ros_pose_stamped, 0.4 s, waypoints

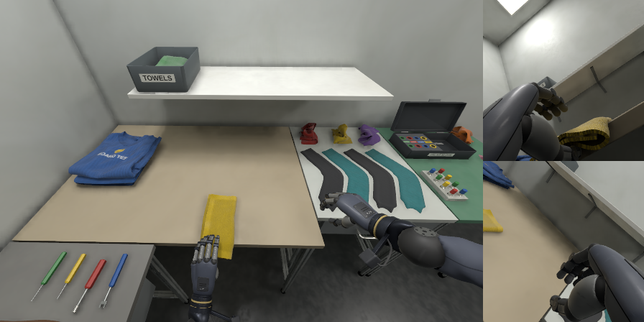R 439 -266 162, 38 17 -91, 83 38 42, 26, tips 15 26 125, 21 67 125, 4 67 125, -13 68 121, -28 70 109. L 399 86 26, 96 -9 -27, -27 3 -96, 54, tips 15 -11 125, 21 -79 125, 4 -80 125, -12 -80 121, -28 -78 109. Base. Head 0 43. Camera 133 0 665, 73 0 -68, 0 -100 0
right_pose: {position: {x: 0.4389, y: -0.2661, z: 0.1620}, orientation: {x: 0.527, y: 0.822, z: 0.180, w: 0.116}}
right_gripper: {position: 0.0262}
right_thumb: {thumb_x: 0.0151, thumb_y: 0.0260, thumb_z: 0.1245}
right_index: {index_x: 0.0212, index_y: 0.0671, index_z: 0.1252}
right_middle: {middle_x: 0.0040, middle_y: 0.0673, middle_z: 0.1252}
right_ring: {ring_x: -0.0127, ring_y: 0.0679, ring_z: 0.1214}
right_little: {little_x: -0.0276, little_y: 0.0698, little_z: 0.1091}
left_pose: {position: {x: 0.3994, y: 0.0859, z: 0.0261}, orientation: {x: -0.535, y: 0.591, z: -0.445, w: 0.408}}
left_gripper: {position: 0.0540}
left_thumb: {thumb_x: 0.0151, thumb_y: -0.0106, thumb_z: 0.1246}
left_index: {index_x: 0.0209, index_y: -0.0792, index_z: 0.1252}
left_middle: {middle_x: 0.0043, middle_y: -0.0801, middle_z: 0.1252}
left_ring: {ring_x: -0.0124, ring_y: -0.0804, ring_z: 0.1212}
left_little: {little_x: -0.0277, little_y: -0.0780, little_z: 0.1090}
base: {forward: 0.0000, left: 0.0000, turn_left: 0.000}
head: {pan: -0.001, tilt: 0.749}

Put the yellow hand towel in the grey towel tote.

right_pose: {position: {x: 0.4388, y: -0.2662, z: 0.1617}, orientation: {x: 0.528, y: 0.823, z: 0.176, w: 0.111}}
right_gripper: {position: 0.0266}
right_thumb: {thumb_x: 0.0154, thumb_y: 0.0261, thumb_z: 0.1244}
right_index: {index_x: 0.0206, index_y: 0.0678, index_z: 0.1250}
right_ring: {ring_x: -0.0128, ring_y: 0.0679, ring_z: 0.1214}
right_little: {little_x: -0.0286, little_y: 0.0688, little_z: 0.1101}
left_pose: {position: {x: 0.3984, y: 0.0857, z: 0.0210}, orientation: {x: -0.536, y: 0.593, z: -0.443, w: 0.406}}
left_gripper: {position: 0.0401}
left_thumb: {thumb_x: 0.0151, thumb_y: -0.0179, thumb_z: 0.1246}
left_index: {index_x: 0.0209, index_y: -0.0715, index_z: 0.1252}
left_middle: {middle_x: 0.0044, middle_y: -0.0719, middle_z: 0.1251}
left_ring: {ring_x: -0.0124, ring_y: -0.0723, ring_z: 0.1213}
left_little: {little_x: -0.0277, little_y: -0.0689, little_z: 0.1090}
base: {forward: -0.0007, left: 0.0000, turn_left: 0.000}
head: {pan: 0.001, tilt: 0.750}
